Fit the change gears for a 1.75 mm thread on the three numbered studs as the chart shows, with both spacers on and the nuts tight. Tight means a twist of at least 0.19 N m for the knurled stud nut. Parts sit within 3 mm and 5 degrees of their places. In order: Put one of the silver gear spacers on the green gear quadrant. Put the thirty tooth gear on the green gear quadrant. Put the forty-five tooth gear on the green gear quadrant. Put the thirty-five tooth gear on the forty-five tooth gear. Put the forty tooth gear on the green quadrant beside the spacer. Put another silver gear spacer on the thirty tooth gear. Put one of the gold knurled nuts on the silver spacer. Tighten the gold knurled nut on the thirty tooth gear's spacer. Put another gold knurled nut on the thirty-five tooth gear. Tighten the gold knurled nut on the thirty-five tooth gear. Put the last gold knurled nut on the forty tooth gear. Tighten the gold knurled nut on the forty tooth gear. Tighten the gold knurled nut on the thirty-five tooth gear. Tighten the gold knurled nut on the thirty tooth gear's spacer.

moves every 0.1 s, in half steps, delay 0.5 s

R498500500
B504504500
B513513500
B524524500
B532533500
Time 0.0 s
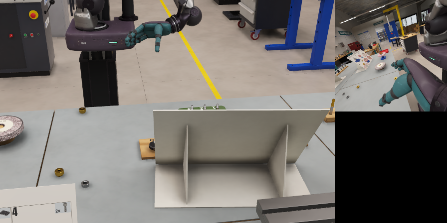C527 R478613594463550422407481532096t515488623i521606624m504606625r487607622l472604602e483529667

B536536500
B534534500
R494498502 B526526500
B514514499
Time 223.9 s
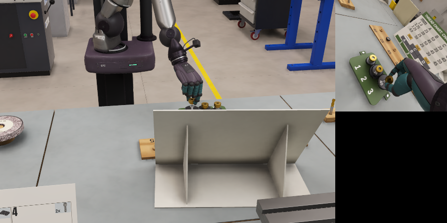C527 R523656569500600500560500420010t515529624i515562625m507545563r490542556l478542551e483532634

hold
hold
Rt500508498i501493498m500500501r500500501l500500501
Rt500496500i500504500m500500502r500499502
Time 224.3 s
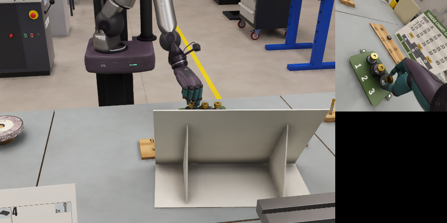C527 R523659569500600500560500420010t515528624i515562625m507545563r490542556l478542551e487534635

Rt498495500i501505500m500500503r500499503l500499502
Rt493497500i507503500m500500503l501499502
Rt488502500i512498500r500500502l501499502
Rt486506500i514494500m500500502
Rt490508500i509492500r500500502l500500501
Rt499510500i501491499m500500502l500500501
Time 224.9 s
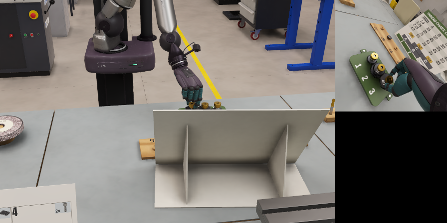C527 R523659569500600500560500420013t515527624i515564625m507545564r490542557l478542551e488534635

Rt507513499i494487497
Rt512515498i492485495
Rt513509499i494488496
Ri494489496r500500501l501500501
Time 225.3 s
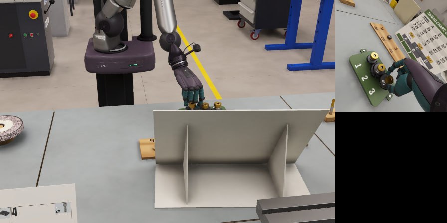C527 R523660569500600500560500420009t500529624i530561626m507545567r490542560l479541554e488534635

Rt513509498
Rt513510497i493488494m500500501
Rt514511496i494488494
Ri494487494
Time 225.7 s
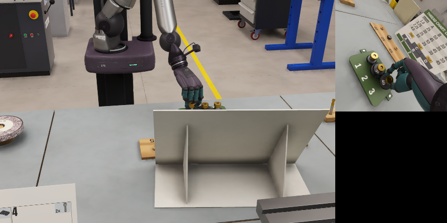C527 R523660569500600500560500420001t502535624i528557626m507545568r490542561l478541555e488534635

Rt513514495i495486494
Rt512515495
Ri498485495
Rt504499500i498501500
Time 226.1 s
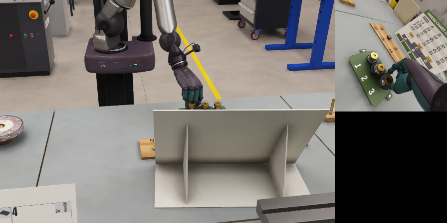C527 R523660569500600500560500420005t505532624i525559626m507545569r490542562l479541555e488534635

Rt502496500i498504500
Rt501495500i500505500
Rt496497500i504503500
Rt490501500i510499500
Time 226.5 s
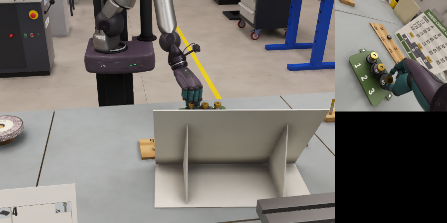C527 R523660569500600500560500420009t512529624i517562626m507545569r490542562l479541555e488534635

Rt486505500i514495500
Rt488508500i512493500
Rt495509500i504492499
Rt504512499i496488497
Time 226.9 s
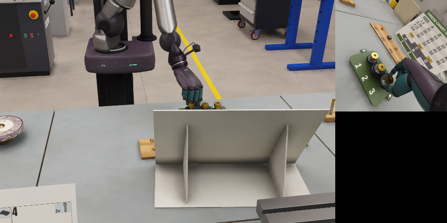C527 R523660569500600500560500420016t515525624i516566626m507545569r490542562l479541555e488534635

Rt511515498i492485495
Rt513510499i493488496
Rt513509499
Rt513509498
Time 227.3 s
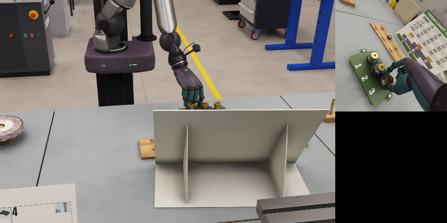C527 R523660569500600500560500420009t500529625i531561626m507545569r490542562l479541555e488534635

Rt513510497i494488495
Rt513511496
Rt513512496i493488494
Rt513514495
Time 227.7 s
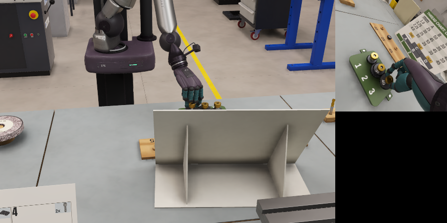C527 R523660569500600500560500420002t503534625i527558625m507545569r490542562l479541555e488534635

Ri495486494
Rt510516495
Rt504500500i497501500
Rt502497500i499503500
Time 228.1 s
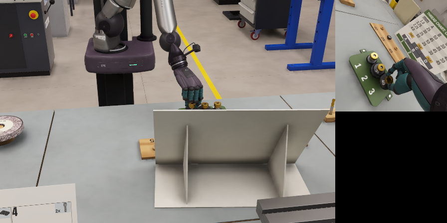C527 R523660569500600500560500420007t507530624i524560626m507545569r490542562l479541555e488534635

Rt501496500i500505500
Rt498497500i502503500
Rt493499500i508501500
Rt487503500i512496500
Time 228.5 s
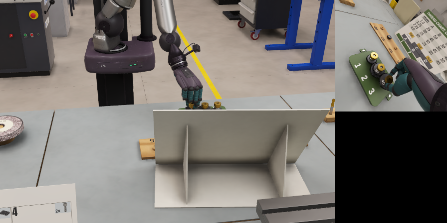C527 R523660569500600500560500420010t514528624i516562625m507545569r490542562l479541555e488534635

Rt486507500i513493500
Rt492509499i508492499
Rt501511499i500490498
Rt509514498i494487496
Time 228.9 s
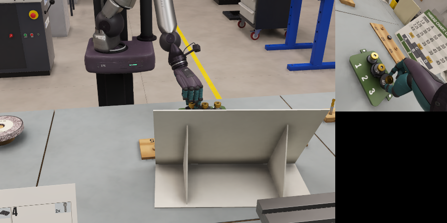C527 R523660569500600500560500420016t514524625i517567625m507545569r490542562l479541555e488534635

Rt511514498i492485496
Rt513509499i494489496
Ri494489496
Rt513510498i494489495
